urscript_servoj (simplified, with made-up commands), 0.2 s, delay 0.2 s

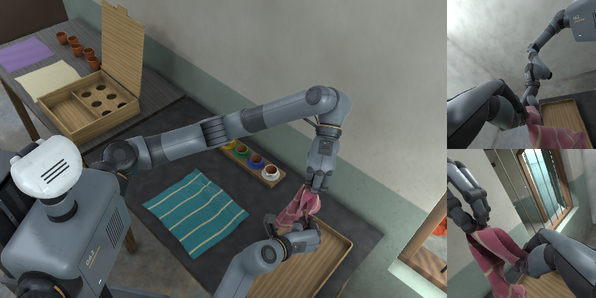R joints 75 33 -76 94 22 -30 139, 630 204 1048, 4 90 -44, 100 -4 -1, 0, tips 17 41 124, 24 52 125, 6 49 125, -13 47 121. L joints 76 52 -21 62 111 -109 -53, 619 234 1167, 0 -16 -99, 5 99 -16, 0, tips 10 -40 123, 23 -42 122, 6 -54 127, -13 -48 121. Torso joints 600. Base. Camera 511 -396 1945, -13 67 -73, 98 20 0
right: servoj([1.3083, 0.5797, -1.3240, 1.6372, 0.3899, -0.5281, 2.4187])
right: rq_move(255)
right: set_thumb([0.017, 0.041, 0.124])
right: set_index([0.024, 0.052, 0.125])
right: set_middle([0.006, 0.049, 0.125])
right: set_ring([-0.013, 0.047, 0.121])
left: servoj([1.3218, 0.9073, -0.3659, 1.0894, 1.9317, -1.9036, -0.9337])
left: rq_move(255)
left: set_thumb([0.010, -0.040, 0.123])
left: set_index([0.023, -0.042, 0.122])
left: set_middle([0.006, -0.054, 0.127])
left: set_ring([-0.013, -0.048, 0.121])
set_torso([0.600])
set_base([0.000, 0.000, 0.0000])

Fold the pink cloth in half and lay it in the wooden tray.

right: servoj([1.6278, 0.7196, -1.4565, 1.7356, 0.8497, -0.6476, 2.1931])
right: set_thumb([0.020, 0.064, 0.114])
right: set_index([0.023, 0.036, 0.118])
right: set_middle([0.006, 0.041, 0.121])
right: set_ring([-0.013, 0.048, 0.121])
left: servoj([1.2978, 0.9167, -0.3215, 1.0425, 1.9735, -1.9067, -0.9653])
left: set_thumb([0.023, -0.082, 0.100])
left: set_index([0.022, -0.025, 0.111])
left: set_middle([0.006, -0.034, 0.117])
left: set_ring([-0.013, -0.049, 0.121])
set_base([0.000, 0.000, 0.0003])
